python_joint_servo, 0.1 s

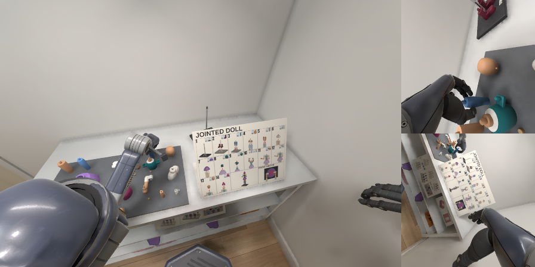R joints 91 65 -45 114 98 -101 -49, 358 -363 254, 30 -17 -94, 51 86 0, 96, tips 15 -12 123, 21 106 124, 4 106 125, -13 107 122, -28 104 102. L joints 86 32 -70 112 10 -81 -10, 437 440 73, -3 47 -88, -100 -6 0, 25, tips 15 -27 125, 24 -68 125, 7 -67 126, -10 -40 66, -22 -39 60. Torso joints 482. Base. Camera 110 30 609, 69 27 -68, 36 -93 0
right.servo_j([1.589, 1.140, -0.783, 1.984, 1.703, -1.756, -0.860])
right.gripper.move(0.096)
right.move_thumb(0.015, -0.012, 0.123)
right.move_index(0.021, 0.106, 0.124)
right.move_middle(0.004, 0.106, 0.125)
right.move_ring(-0.013, 0.107, 0.122)
right.move_little(-0.028, 0.104, 0.102)
left.servo_j([1.493, 0.556, -1.229, 1.960, 0.176, -1.407, -0.179])
left.gripper.move(0.025)
left.move_thumb(0.015, -0.027, 0.125)
left.move_index(0.024, -0.068, 0.125)
left.move_middle(0.007, -0.067, 0.126)
left.move_ring(-0.010, -0.040, 0.066)
left.move_little(-0.022, -0.039, 0.060)
torso.move(0.482)
base.move(0.000, 0.000, 0.000)

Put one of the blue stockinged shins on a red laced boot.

left.gripper.move(0.017)
left.move_thumb(0.015, -0.031, 0.125)
left.move_index(0.024, -0.063, 0.125)
left.move_middle(0.007, -0.061, 0.126)
left.move_little(-0.022, -0.040, 0.059)
